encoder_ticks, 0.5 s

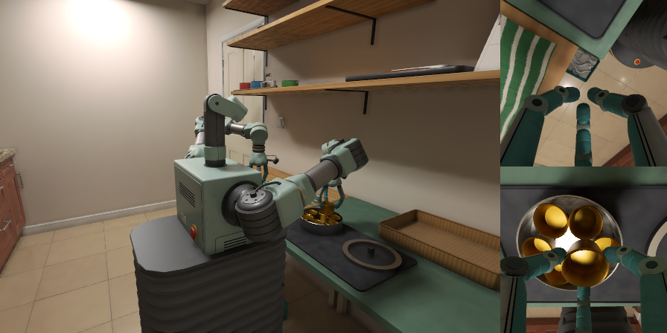R joints 108 -1 -111 62 -92 96 -31, 567 40 121, 0 0 -100, -52 -86 0, 51, tips 0 -32 147, 30 18 147, -29 17 147. L joints 140 58 -126 126 -96 100 -92, 364 295 180, 0 0 -100, -49 -87 0, 12, tips 0 14 147, 12 -7 147, -12 -7 147. Torso joints 261. Base. Camera -269 -699 546, 49 84 -24, 86 -51 1
3282,2033,780,2749,996,3145,1696,51,0,-32,147,30,18,147,-29,17,147,3643,2712,615,3482,952,3189,1001,12,0,14,147,12,-7,147,-12,-7,147,261,0,0,2048

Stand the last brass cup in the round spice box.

3265,2006,786,2762,989,3123,1747,36,0,-26,145,22,13,145,-22,13,145,3643,2712,615,3482,952,3189,1001,12,0,14,147,12,-7,147,-12,-7,147,261,0,0,2048
